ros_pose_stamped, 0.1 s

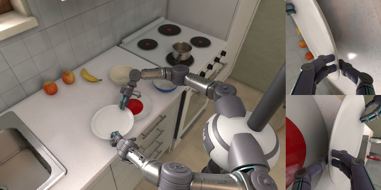R 456 -239 56, 33 74 -58, 21 54 81, 0, tips 0 -8 95, 8 1 95, -8 0 95. L 477 -76 56, 48 -67 -57, -1 65 -76, 0, tips 0 10 95, 8 -3 95, -8 2 93. Camera 324 386 812, 3 -69 -72, -100 -4 -1
right_pose: {position: {x: 0.4560, y: -0.2386, z: 0.0563}, orientation: {x: 0.170, y: 0.873, z: 0.446, w: 0.101}}
right_gripper: {position: 0.0000}
right_thumb: {thumb_x: 0.0000, thumb_y: -0.0085, thumb_z: 0.0946}
right_index: {index_x: 0.0076, index_y: 0.0010, index_z: 0.0947}
right_middle: {middle_x: -0.0076, middle_y: -0.0001, middle_z: 0.0947}
left_pose: {position: {x: 0.4769, y: -0.0765, z: 0.0560}, orientation: {x: -0.110, y: 0.880, z: -0.406, w: 0.220}}
left_gripper: {position: 0.0000}
left_thumb: {thumb_x: 0.0000, thumb_y: 0.0096, thumb_z: 0.0949}
left_index: {index_x: 0.0076, index_y: -0.0029, index_z: 0.0954}
left_middle: {middle_x: -0.0076, middle_y: 0.0016, middle_z: 0.0934}

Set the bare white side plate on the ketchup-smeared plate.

right_pose: {position: {x: 0.4307, y: -0.2821, z: 0.0569}, orientation: {x: 0.167, y: 0.873, z: 0.446, w: 0.107}}
right_thumb: {thumb_x: 0.0000, thumb_y: 0.0159, thumb_z: 0.0770}
right_index: {index_x: 0.0076, index_y: -0.0166, index_z: 0.0830}
right_middle: {middle_x: -0.0076, middle_y: -0.0157, middle_z: 0.0834}
left_pose: {position: {x: 0.4515, y: -0.1206, z: 0.0561}, orientation: {x: -0.105, y: 0.879, z: -0.406, w: 0.227}}
left_thumb: {thumb_x: 0.0000, thumb_y: -0.0143, thumb_z: 0.0781}
left_index: {index_x: 0.0076, index_y: 0.0171, index_z: 0.0815}
left_middle: {middle_x: -0.0076, middle_y: 0.0134, middle_z: 0.0851}
